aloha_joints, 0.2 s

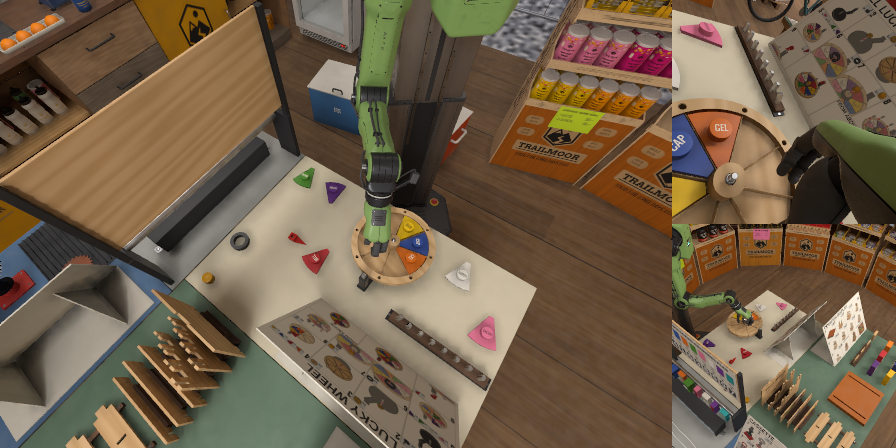R joints -1 7 106 -78 2, 445 -211 100, -16 -10 -98, 99 -4 -16, 51, tips 15 14 125, 24 80 125, 6 80 125, -10 40 66. Torso joints 909. Base. Camera 791 -276 849, -46 -5 -89, 1 100 -6
[-0.020, 0.116, 1.857, -1.357, 0.031, 0.53, 0.015, 0.014, 0.125, 0.024, 0.080, 0.125, 0.006, 0.080, 0.125, -0.010, 0.040, 0.066, 0.909, 0.000, 0.000, 0.000]

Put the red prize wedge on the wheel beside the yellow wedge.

[0.006, 0.061, 1.863, -1.423, -0.155, 0.56, 0.015, 0.013, 0.125, 0.024, 0.082, 0.125, 0.006, 0.082, 0.125, -0.010, 0.040, 0.065, 0.909, 0.000, 0.000, 0.000]
